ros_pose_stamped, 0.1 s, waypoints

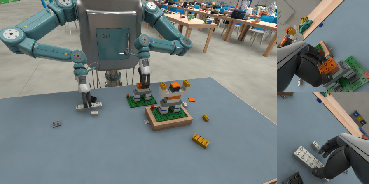R 421 -181 47, 1 -1 -100, 100 1 1, 40, tips 15 19 124, 24 74 126, 6 74 125. L 418 112 113, 1 0 -100, -100 -4 -1, 25, tips 15 -24 124, 24 -64 125, 6 -65 124. Base. Camera 1036 -114 524, -78 25 -57, 27 96 6
right_pose: {position: {x: 0.4213, y: -0.1811, z: 0.0469}, orientation: {x: 0.704, y: 0.710, z: 0.001, w: 0.006}}
right_gripper: {position: 0.0401}
right_thumb: {thumb_x: 0.0150, thumb_y: 0.0188, thumb_z: 0.1242}
right_index: {index_x: 0.0241, index_y: 0.0739, index_z: 0.1256}
right_middle: {middle_x: 0.0061, middle_y: 0.0740, middle_z: 0.1250}
left_pose: {position: {x: 0.4179, y: 0.1116, z: 0.1131}, orientation: {x: -0.723, y: 0.691, z: -0.004, w: 0.001}}
left_gripper: {position: 0.0254}
left_thumb: {thumb_x: 0.0149, thumb_y: -0.0238, thumb_z: 0.1237}
left_index: {index_x: 0.0242, index_y: -0.0640, index_z: 0.1251}
left_middle: {middle_x: 0.0060, middle_y: -0.0645, middle_z: 0.1241}
base: {forward: 0.0000, left: 0.0000, turn_left: 0.000}

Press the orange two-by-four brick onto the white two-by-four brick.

right_pose: {position: {x: 0.4219, y: -0.1822, z: 0.0453}, orientation: {x: 0.700, y: 0.714, z: -0.001, w: 0.004}}
right_gripper: {position: 0.0402}
right_thumb: {thumb_x: 0.0147, thumb_y: 0.0180, thumb_z: 0.1242}
right_index: {index_x: 0.0232, index_y: 0.0747, index_z: 0.1256}
right_middle: {middle_x: 0.0061, middle_y: 0.0739, middle_z: 0.1250}
left_pose: {position: {x: 0.4176, y: 0.1121, z: 0.0972}, orientation: {x: -0.723, y: 0.691, z: -0.004, w: 0.000}}
left_gripper: {position: 0.0107}
left_thumb: {thumb_x: 0.0183, thumb_y: -0.0529, thumb_z: 0.1141}
left_index: {index_x: 0.0220, index_y: -0.0499, index_z: 0.1205}
left_middle: {middle_x: 0.0055, middle_y: -0.0526, middle_z: 0.1198}
base: {forward: 0.0002, left: 0.0001, turn_left: 0.000}
